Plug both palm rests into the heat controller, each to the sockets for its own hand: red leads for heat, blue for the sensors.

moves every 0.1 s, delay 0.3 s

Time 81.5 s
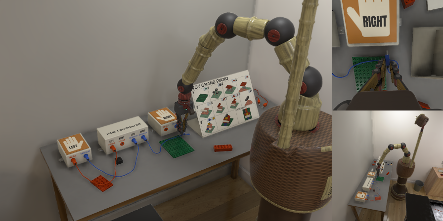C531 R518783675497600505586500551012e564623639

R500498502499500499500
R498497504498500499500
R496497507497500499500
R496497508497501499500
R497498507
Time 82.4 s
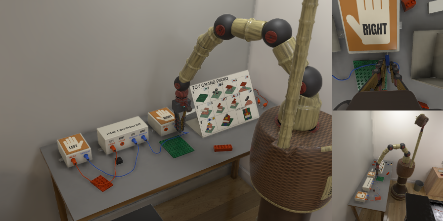C531 R515782679499600501586500551012e563625641

hold
hold
hold
R499497503
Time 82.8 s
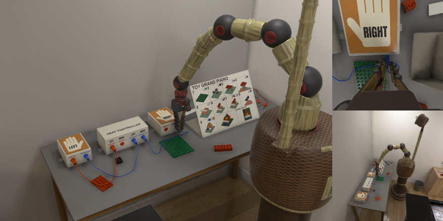C531 R515782680500600501586500551012e563626642

R498496506502500501500
R496496509503500502500
R495495511
R494494512
R494494511503500502500
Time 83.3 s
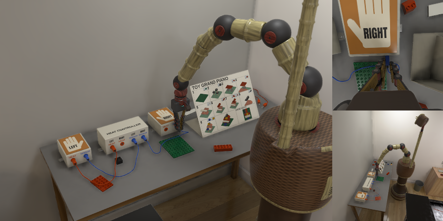C531 R514782680500600501586500551012e563627642

R494494512
hold
R494494512503501502500
hold
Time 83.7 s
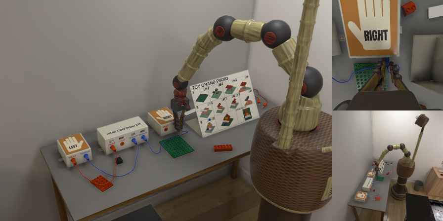C531 R514782681499600501586500552012e562628643

hold
R497496507502500501500
R499498503500500500521
R500498502
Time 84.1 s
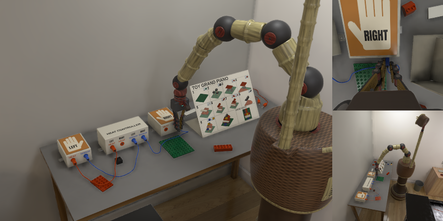C531 R514782681500600501586500551012e562628643

hold
hold
hold
hold
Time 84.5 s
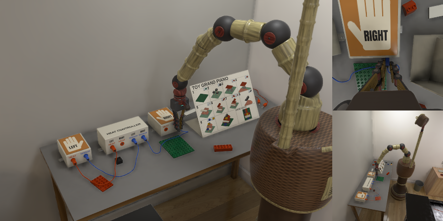C531 R514782681500600500586500552012e562628643

hold
hold
R502497499
R502494498
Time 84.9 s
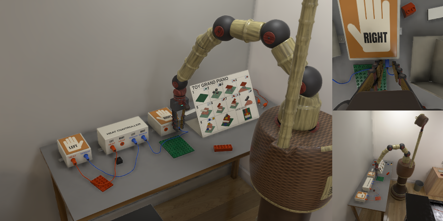C531 R513783682500600501586500551032e562628643

R504489497
R509481493499498501500
R515475488499496502500
R524472481497493504500
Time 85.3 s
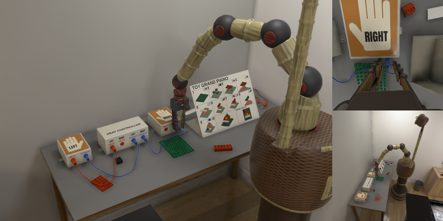C531 R514781681500600501586500551033e563627643

R532472477496490505500
R538474476495487505500
R543478478494484505500
R547482485494481503500
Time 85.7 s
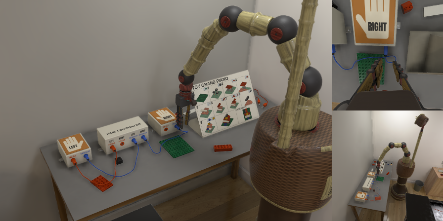C531 R521771675496600498582505558033e568616640

R549485495496478502500
R551488505497474501500
R553490512498472500500
R554491517499471499500
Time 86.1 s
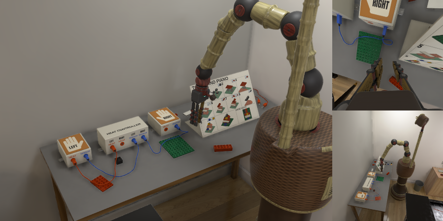C531 R539763668491599490565514575033e581604638

R554492518500470499500
R554493520501470499500
R553494523501470499500
R552495526501470498500
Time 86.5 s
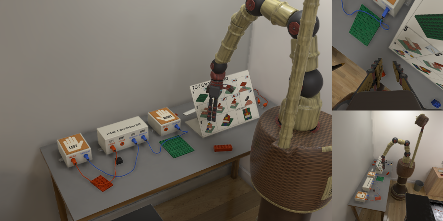C531 R560759673494599485530516594033e594600641

R551497528500470498500
R550497529500470498500
R550497530501471499500
R550497529501471499500
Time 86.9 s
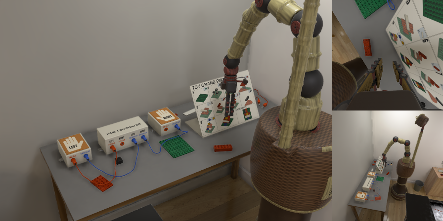C531 R582757683501599484487516598033e604598645

R550497528501470498500
R549497529501470498500
R549497530501470499500
R549497530501471499500
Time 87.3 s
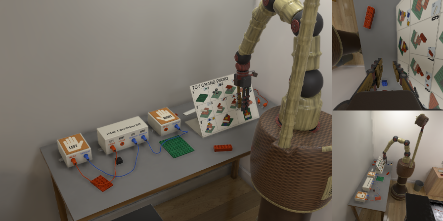C531 R602756696507599486448516584033e614599651

R548497530501472498500
R546497532501474498500
R542497536501478499500
R538499539500484499500
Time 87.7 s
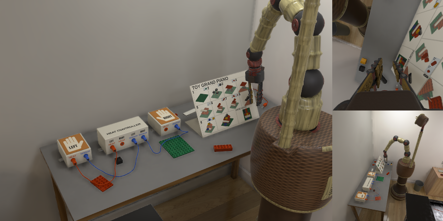C531 R622756708512599491418515555033e623600656

R535500544501488499500
R531501546501491499500
R526502546501492499500
R517506547501494499500
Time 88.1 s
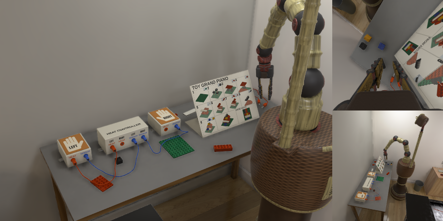C531 R639755724514599494406515530033e632603662

R509510548501495499500
R500514549501496499500
R494518548501496499500
R489524545501497500500
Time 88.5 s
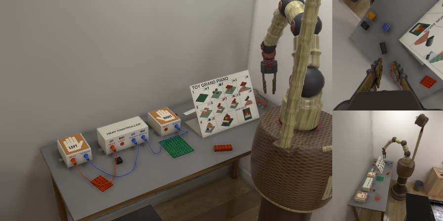C531 R648758744515599496403515520033e637612672

R488528541501497500500
R488530533501498500500
R488528525501498500500
R491521516
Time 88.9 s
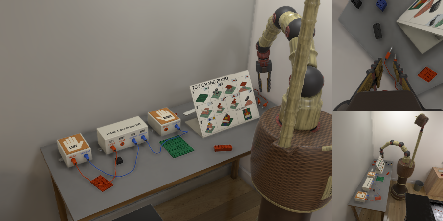C531 R645767764515599496402516515033e636629683

R494512509
R497504503
R499500500
hold
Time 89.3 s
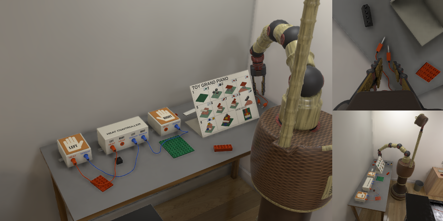C531 R641778774515599496402516512033e634647690

hold
hold
hold
hold
R499498498
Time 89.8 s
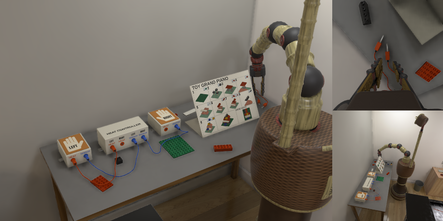C531 R641779775515599497402516513033e633650690

R498498497
hold
hold
hold
R501502498
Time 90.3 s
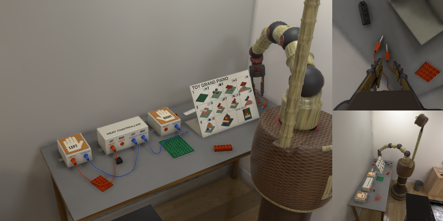C531 R640780775515599497402516513033e633650690

R501506497500499500500
R502513496
R503516497
R503517496
R502513498
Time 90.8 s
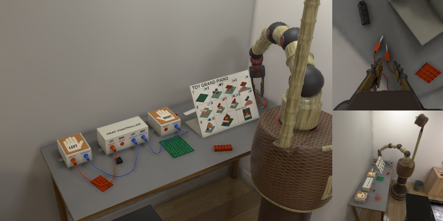C531 R641781775515599497402516512033e633651691

R501508498
R501504498
R501500498
hold
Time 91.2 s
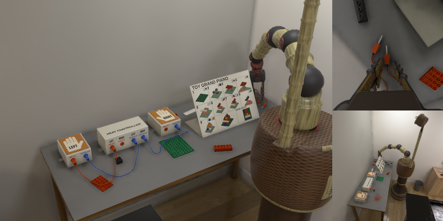C531 R642788774515599497402516512033e634656691

R500498498500500500467
hold
hold
Re499510498
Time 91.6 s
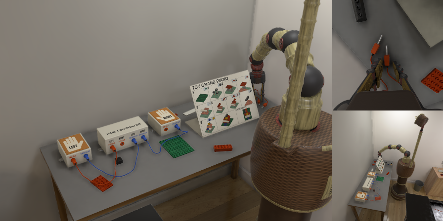C531 R642790774515599497402516512033e634658691

hold
hold
hold
hold
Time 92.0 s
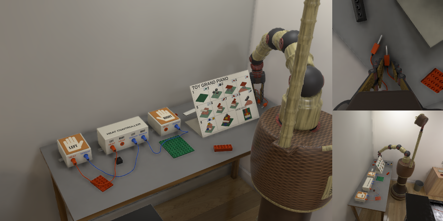C531 R642790774515599497402516512022e634658691

hold
hold
hold
R499494499
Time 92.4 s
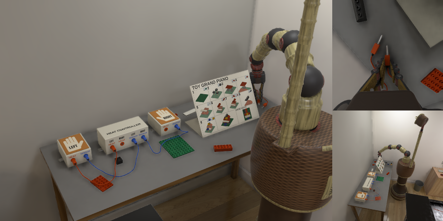C531 R642790774515599497402516512015e634658691

R499489498
R498478497
R498468496501500501500
R499457493501501501500
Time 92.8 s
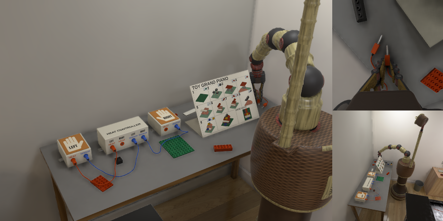C531 R642789774515599497402516512015e634658691

R501450489500502501500
R502444487499502501500
R502443486499502501500
R502442486499502502500
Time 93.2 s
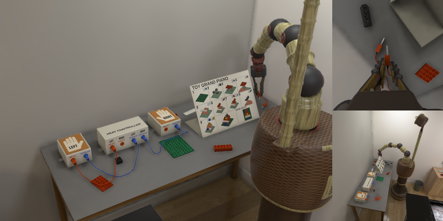C531 R641776772514599499402514513015e634646689

R503442485499502502500
R503442485499503501500
R503442485500503501500
R503441486500502501500
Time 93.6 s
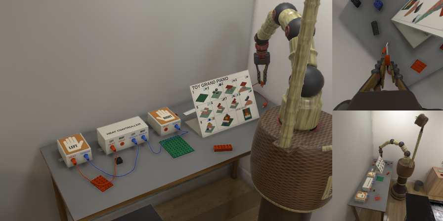C531 R642752767512599498402512515015e635625682

R503441485499502502500
R502441486499502502500
R502442485499503501500
R503442485500503501500
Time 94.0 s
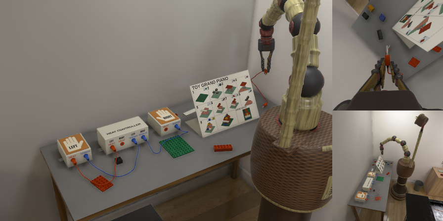C531 R643729761511599499402511519015e636606673

R503442485500502501500
R503441486500502501500
R503441486499503502500
R503441486499503502500
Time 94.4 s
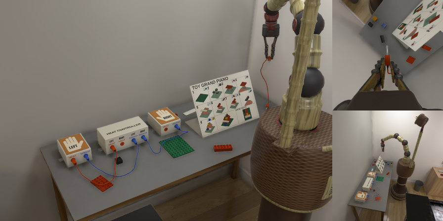C531 R644705756509600499403509522015e637592662

R503441487500503502500
R502441487500504501500
R502442487500504501500
R502447488500504502500
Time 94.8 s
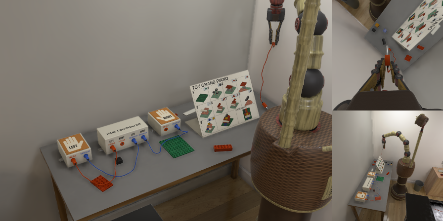C531 R646681751506600499404506526015e638580652

R502454490500503502500
R502467492499502501500
R502478495499502500500
R501490497
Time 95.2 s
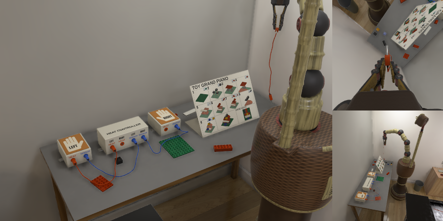C531 R646659746504600499405504531015e639572643

hold
hold
hold
hold
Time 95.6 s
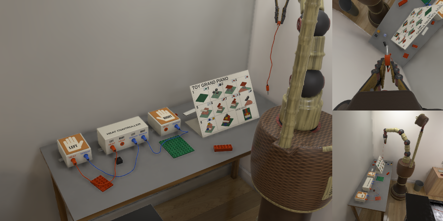C531 R647652745504600499406504533015e639570641

hold
hold
hold
hold
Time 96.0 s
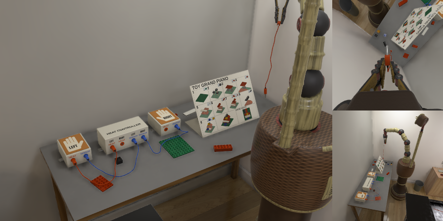C531 R647652745504600499406504533015e639570641

hold
hold
hold
hold
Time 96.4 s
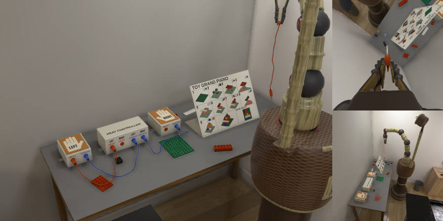C531 R647652745504600498406504533015e639570641

hold
hold
hold
hold
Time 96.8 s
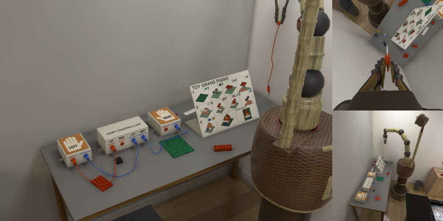C531 R647652745504600499406504533015e639570641

hold
hold
hold
hold
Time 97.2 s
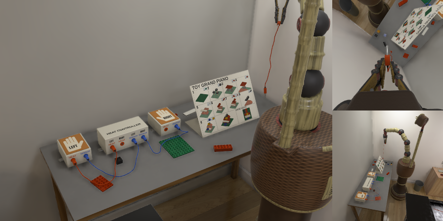C531 R647652745504600499406504533015e639570641

hold
hold
hold
hold
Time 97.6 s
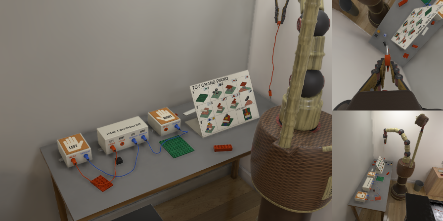C531 R647652745504600499406504533015e639570641

hold
hold
hold
hold
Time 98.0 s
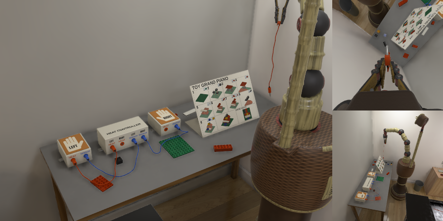C531 R647652745504600499406504533015e639570641

hold
hold
hold
hold
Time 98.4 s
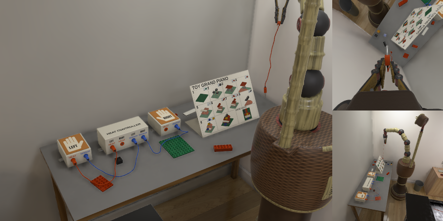C531 R647652745504600499406504533015e639570641

hold
hold
hold
hold
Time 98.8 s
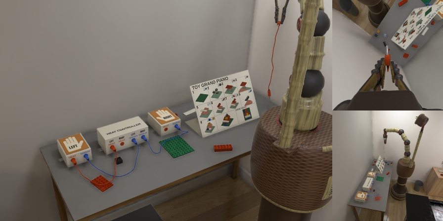C531 R647652745504600499406504533015e639570641

hold
hold
hold
hold
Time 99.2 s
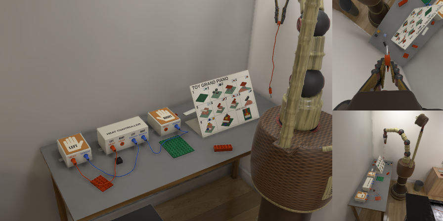C531 R647652745504600499406504533015e639570641

hold
hold
hold
hold
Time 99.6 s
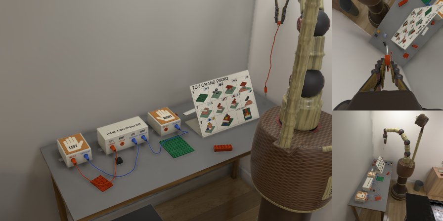C531 R647652745504600499406504533015e639570641

hold
hold
hold
hold
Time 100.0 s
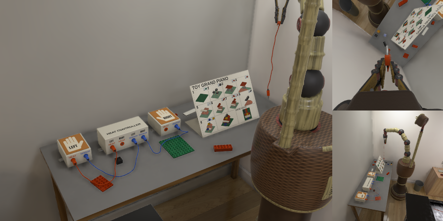C531 R647652745504600499406504533015e639570641

hold
hold
hold
hold
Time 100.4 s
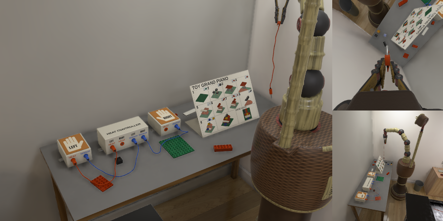C531 R647652745504600499406504533015e639570641

hold
hold
hold
hold
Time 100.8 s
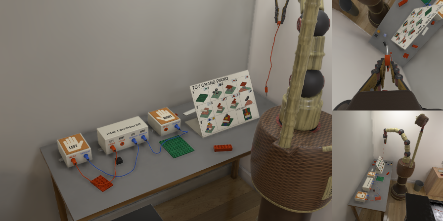C531 R647652745504600499406504533015e639570641

hold
hold
hold
hold
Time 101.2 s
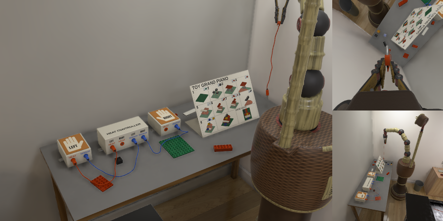C531 R647652745504600499406504533015e639570641

hold
hold
hold
hold
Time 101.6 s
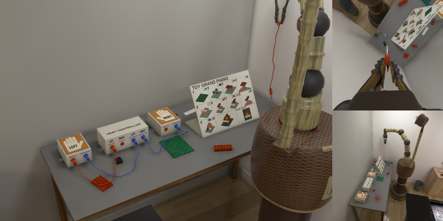C531 R647652745504600499406504533015e639570641

hold
R499497496
R498497493501501500500
R497497489501502500500
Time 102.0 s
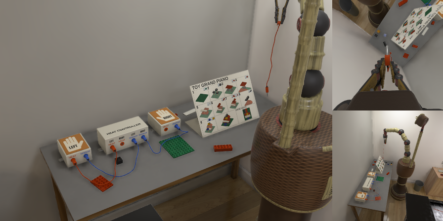C531 R647652745504600499406504533015e639570641

R496498485500503500500
R495497481500503501500
R494498478500504501500
R492497474500505500500
